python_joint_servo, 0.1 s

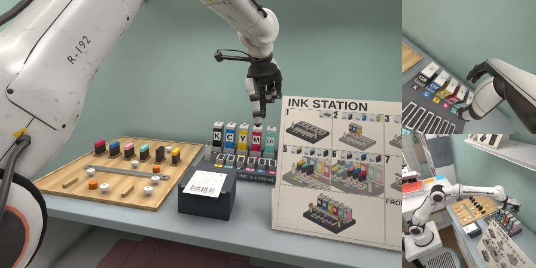R joints 20 34 69 -4 45 -38, 801 -233 164, 1 -14 -99, 100 -1 1, 96, tips 21 6 177, 34 122 178, 8 125 178, -14 57 94, -30 55 84. Torso joints 472. Base. Camera -72 -251 347, 93 23 -28, 24 -97 2
arm.servo_j([0.343, 0.602, 1.202, -0.062, 0.788, -0.665])
arm.gripper.move(0.096)
arm.move_thumb(0.021, 0.006, 0.177)
arm.move_index(0.034, 0.122, 0.178)
arm.move_middle(0.008, 0.125, 0.178)
arm.move_ring(-0.014, 0.057, 0.094)
arm.move_little(-0.030, 0.055, 0.084)
torso.move(0.472)
base.move(0.000, 0.000, 0.000)

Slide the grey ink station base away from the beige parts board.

arm.servo_j([0.279, 0.554, 1.297, -0.070, 0.740, -0.575])
arm.gripper.move(0.076)
arm.move_thumb(0.021, 0.017, 0.177)
arm.move_index(0.034, 0.110, 0.178)
arm.move_middle(0.008, 0.113, 0.178)
arm.move_ring(-0.014, 0.057, 0.093)
